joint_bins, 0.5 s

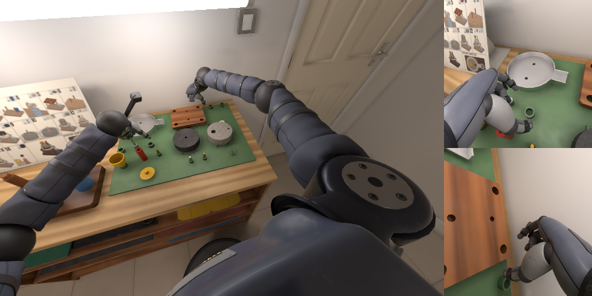R joints 81 31 -88 45 74 -42 -14, 779 -327 68, 16 -32 -93, 89 46 0, 42, tips 15 8 125, 15 86 126, 6 44 75, -10 40 66, -22 39 60. L joints 65 16 -67 86 27 -81 97, 658 -1 108, 18 -36 -91, -89 -46 1, 42, tips 15 -8 124, 15 -86 126, 6 -44 74, -10 -40 66, -21 -39 60. Torso joints 707. Base. Head -34 52. Camera 113 -42 552, 52 -35 -78, -56 -83 0

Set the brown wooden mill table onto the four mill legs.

127 128 128 127 128 129 128 111 128 128 128 128 128 128 128 128 128 128 128 128 128 128 128 140 64 110 39 118 171 144 113 128 128 128 128 128 128 128 128 128 128 128 128 128 128 128 130 128 128 128 128 128
